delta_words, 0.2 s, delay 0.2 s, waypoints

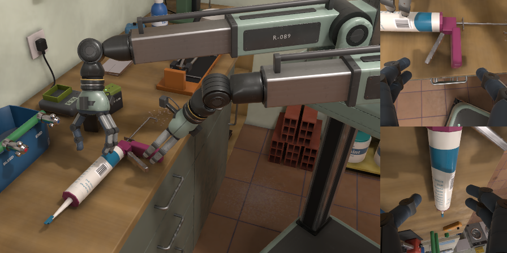R -248 607 758, -2 89 -45, 93 -16 -34, 69, tips 0 -44 146, 12 42 147, -12 42 147. L -68 604 768, -52 81 26, 45 0 89, 103, tips 0 61 145, 12 -59 147, -12 -59 147. Camera 703, 0 58 81, 100 -1 0

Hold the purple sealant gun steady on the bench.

R right 0 open 1t500500500i500501500m500501500 L left 5 down 8 away 3 tipright 1 open 1t500500500i500500499m500500499
